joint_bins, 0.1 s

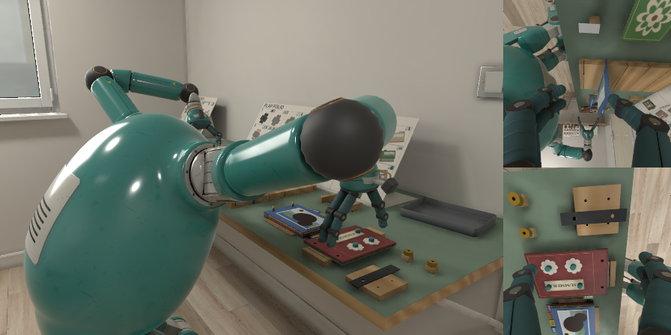R joints 108 128 -63 138 -64 87 41, 313 -370 77, 0 1 -100, -100 4 0, 126, tips 0 -82 142, 12 81 143, -12 81 143. L joints 83 140 -49 130 -16 70 6, 306 269 148, -3 -64 -77, 100 -4 0, 62, tips 0 40 146, 12 -39 147, -12 -39 147. Torso joints 321. Base. Camera -255 -822 378, 55 80 -24, 83 -56 0

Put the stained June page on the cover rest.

132 106 133 130 127 132 153 255 128 128 128 128 128 128 128 128 128 128 128 128 128 128 128 128 126 128 128 128 128 128 128 128 128 128 128 128 128 128
